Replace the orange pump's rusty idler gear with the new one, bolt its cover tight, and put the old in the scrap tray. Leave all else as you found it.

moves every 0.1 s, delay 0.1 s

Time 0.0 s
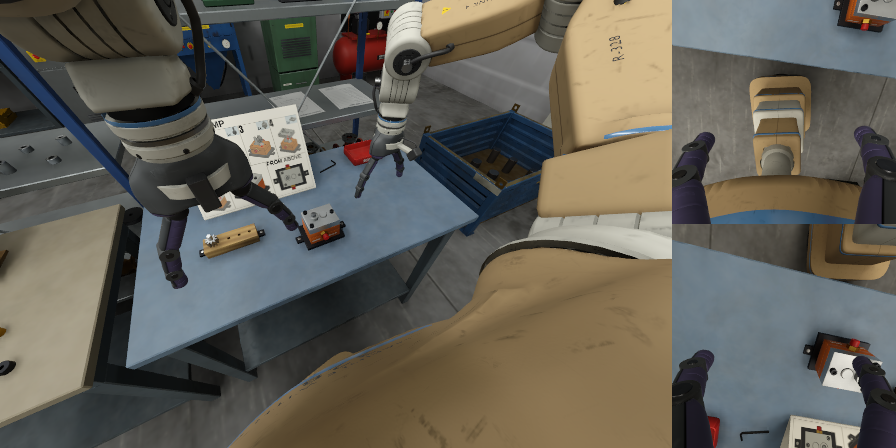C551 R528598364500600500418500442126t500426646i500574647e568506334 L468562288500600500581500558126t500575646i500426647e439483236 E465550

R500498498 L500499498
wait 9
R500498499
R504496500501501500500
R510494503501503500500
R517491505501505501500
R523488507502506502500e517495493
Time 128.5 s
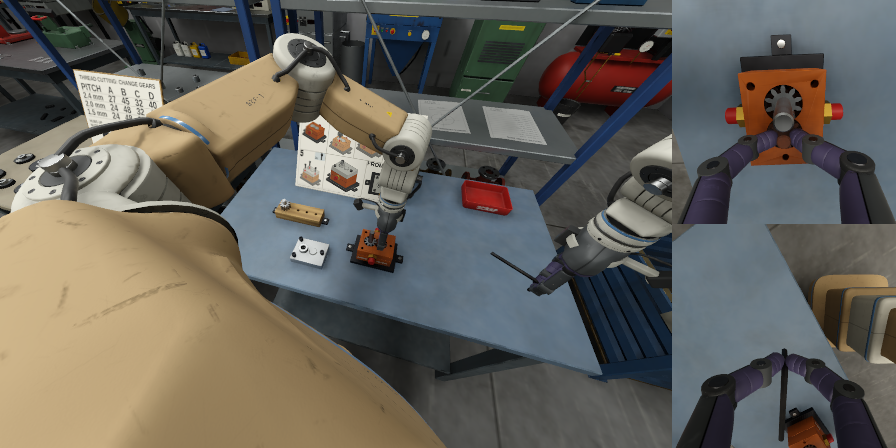C552 R596603293500600496425497434000t500493646i500508645e582521241 L530632336500600500527500596008t500513645i500488645e484534344 E546551

L499489498i500521490
L500486498
L500484498
L500484498
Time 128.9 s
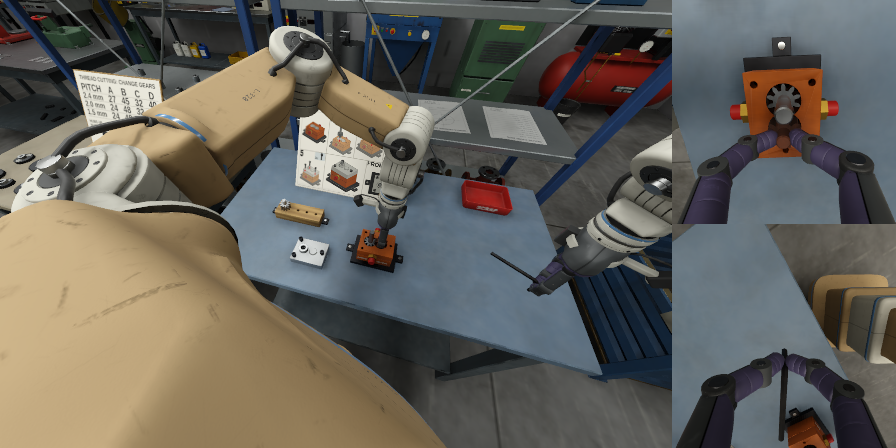C552 R596603293500600496425497434000t500493646i500508645e582520241 L530627336500600500527500596008t500512645i500487645e483531345 E546551

L499483499
Rt500525485i500464475 L499484499
L500489499
hold
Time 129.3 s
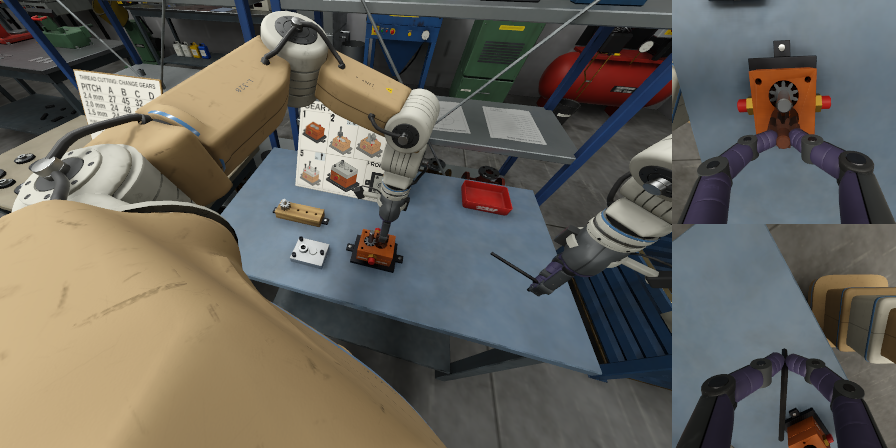C552 R596603293500600496425497434000t500493646i500508645e582521242 L530621337500600500527500596008t500512645i500487645e482528345 E546551

hold
L500498498
L499498496
L496498489
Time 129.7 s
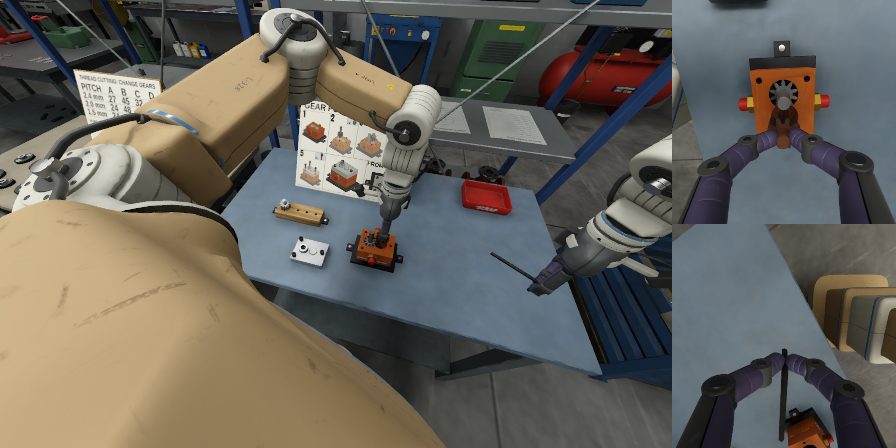C552 R596603293500600496425497434000t500493646i500508645e582521241 L530621336500600500527500596008t500512645i500487645e482528345 E546551

L492498481
L489498472
L487498466
L485498464
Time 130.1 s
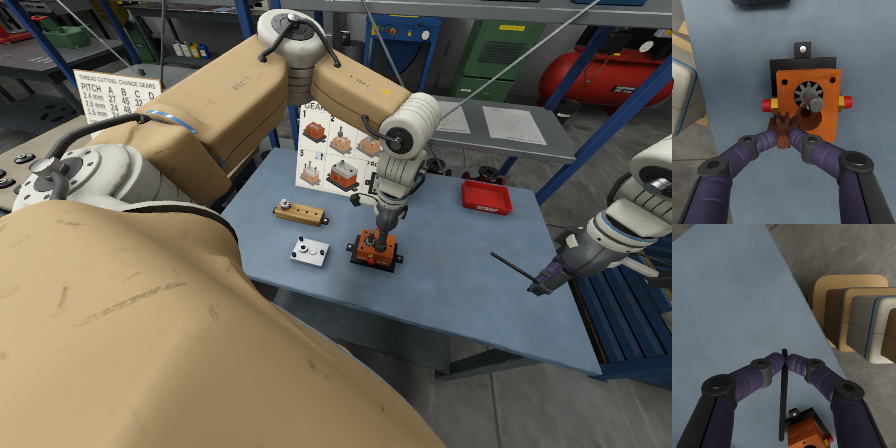C552 R596603293500600496425497434000t500493646i500508645e582521242 L526621325501600501527499596008t500512645i500487645e482528345 E546551

L486500465
L487506466e509504497
L489513471e512509495
L493523481e510518497
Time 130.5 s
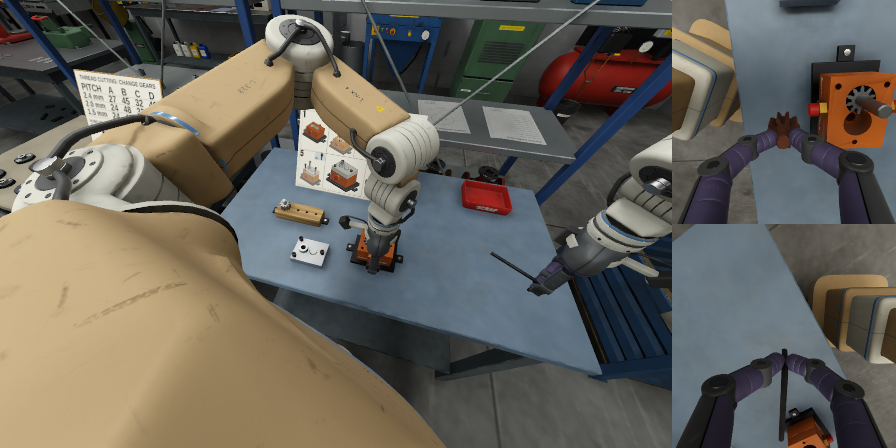C552 R596603293500600496425497434000t500493646i500508645e582521242 L520624312500600501527499596008t500512645i500487645e486530343 E546551

L497530492e507524498
L499528498e504522498
L499521499e502517499
L499511499e500509500
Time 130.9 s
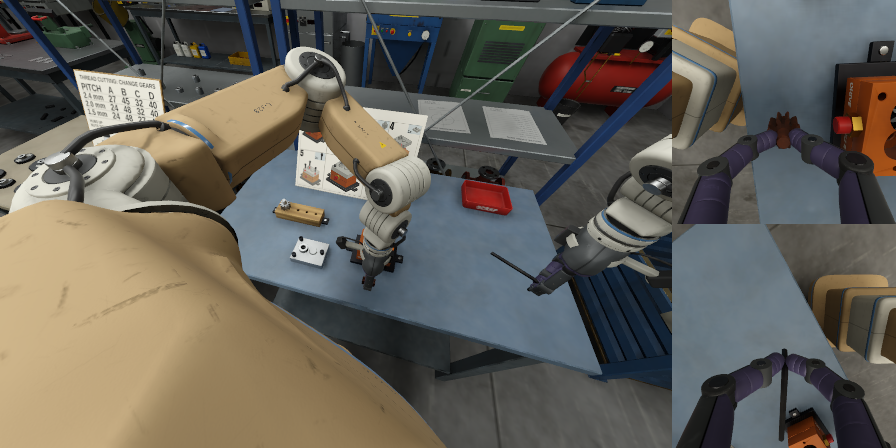C552 R596603293500600496425497434000t500493646i500508645e582521242 L519637310500600500527500596008t500512645i500487645e488540343 E546551

L499502498
hold
hold
hold
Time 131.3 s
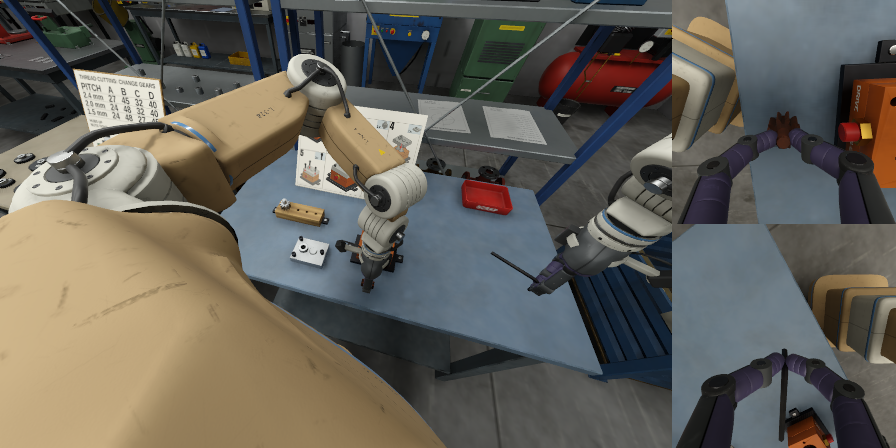C552 R596603293500600496425497434000t500493646i500508645e582520242 L519637310500600500527500596008t500512645i500487645e488540343 E546551

L500499499
L500500499
L500500499
L500500498
L500501498
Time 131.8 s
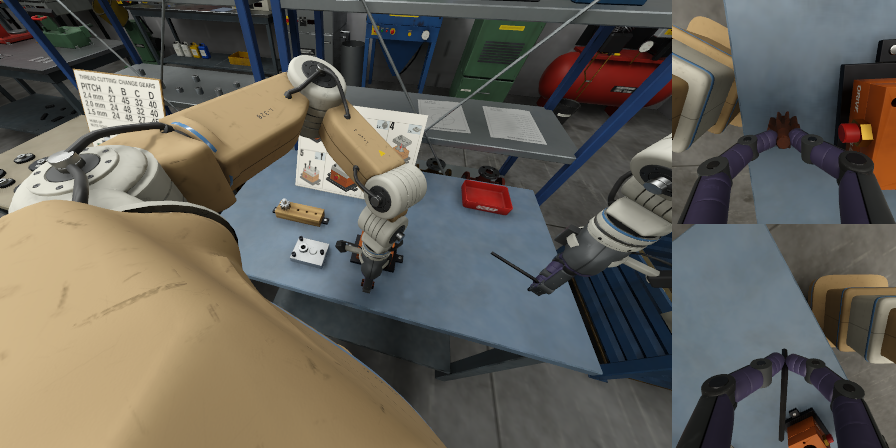C552 R596603293500600496425497434000t500493646i500508645e582520242 L519638310500600500527500596008t500512645i500487645e488541343 E546551

L499501499
L499501499
hold
L500498498
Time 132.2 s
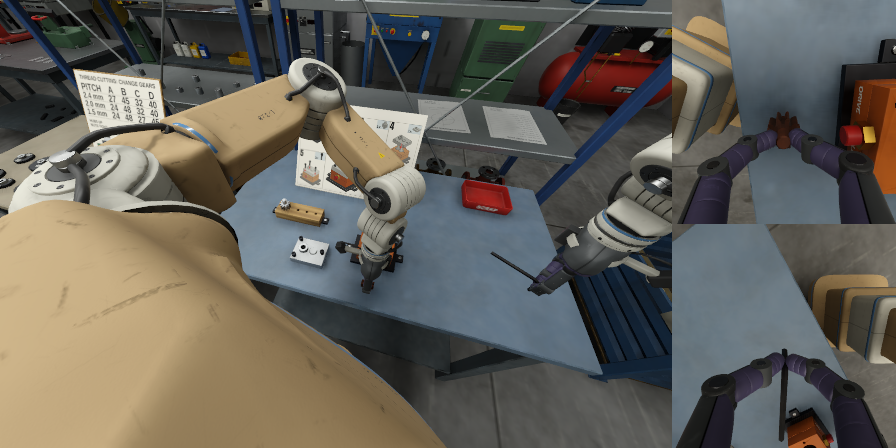C552 R596603293500600496425497434000t500493646i500508645e582520242 L519639310500600500527500596008t500512645i500487645e488541343 E546551

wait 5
Lt500489495i500516493
Lt500497499i500505499
Lt500501500i500499500
Lt500503500i500497500
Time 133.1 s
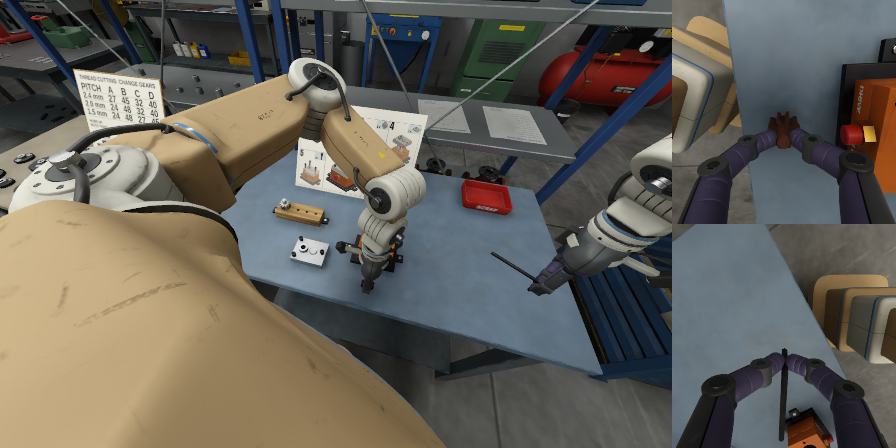C552 R596603293500600496425497434000t500493646i500508645e582520242 L519639310500600500527500596010t500513646i500487646e488541343 E546551

Lt500506500i500495500
Lt500509500i500491500
Li500494501
Lt500504500
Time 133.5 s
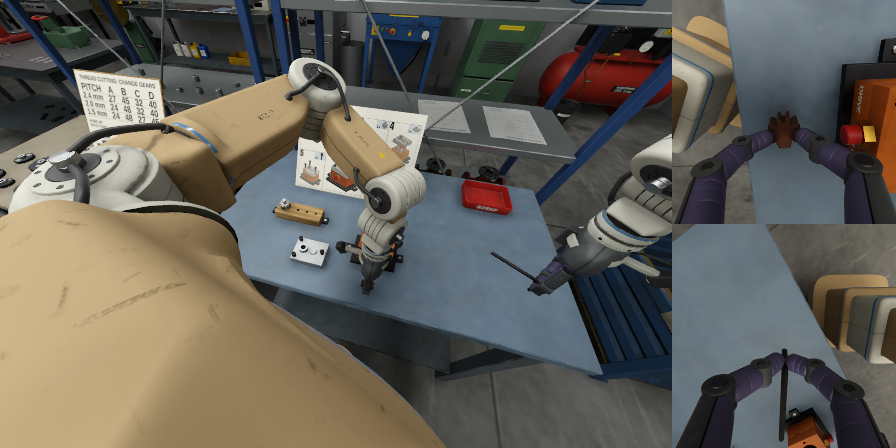C552 R596603293500600496425497434000t500493646i500508645e582520242 L519639310500600500527500596026t500522646i500479646e488541343 E546551

hold
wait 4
L500496499
L499492499
L499486498
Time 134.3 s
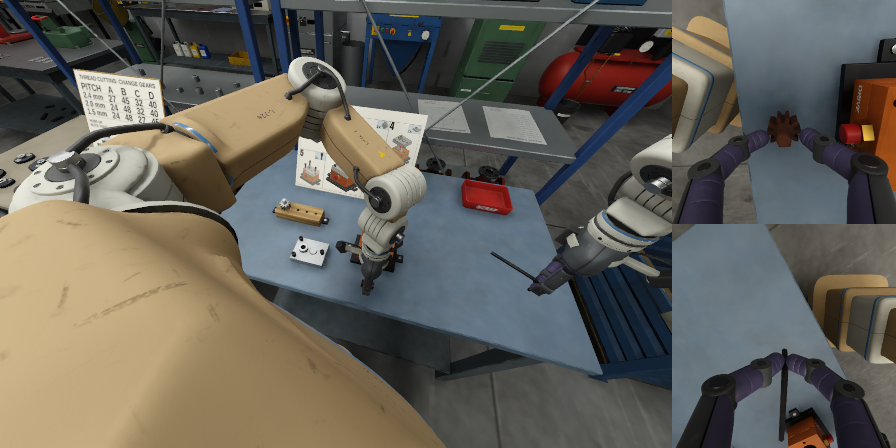C552 R596603293500600496425497434000t500493646i500508645e582520242 L519637310500600500527500596028t500523646i500478647e488540343 E546551

L500482498
L500479499
L500479499
L499486499
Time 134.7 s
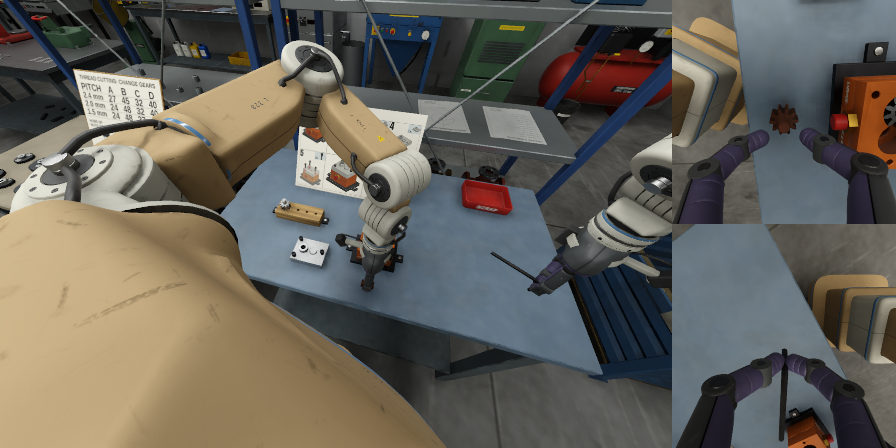C552 R596603293500600496425497434000t500493646i500508645e582520242 L519629310500600500527500596028t500523646i500478647e487535343 E546551

hold
hold
L499498500
L493491506
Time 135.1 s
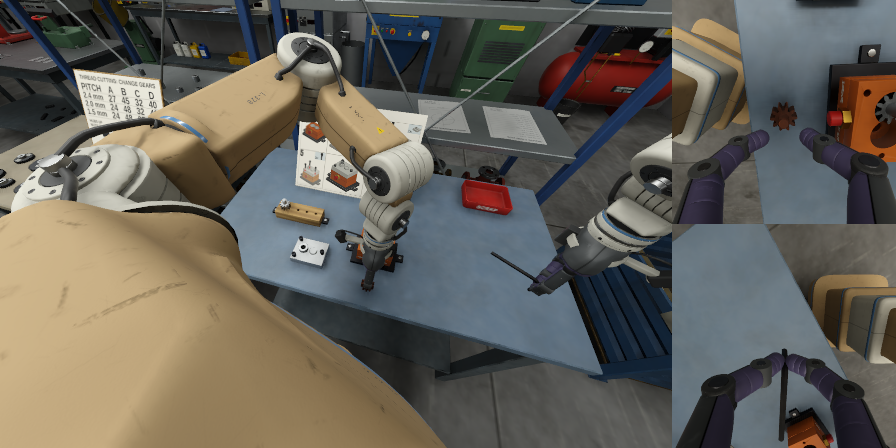C552 R596603293500600496425497434000t500493646i500508645e582520242 L519628311500600500527500596028t500523646i500478647e486534343 E546551

L485482515
L477477525
L470476533e453477514
L467483537e451479510
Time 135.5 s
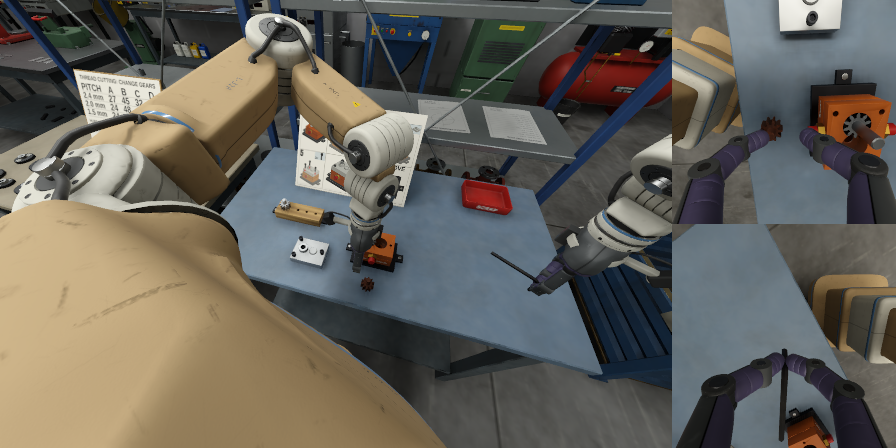C552 R596603293500600496425497434000t500493646i500508645e582520242 L510619321501600500527500596028t500523646i500478647e471526349 E546551

L466491538e450491508
L465496539e449501506
L465498539e453505502
L465499540e455506499
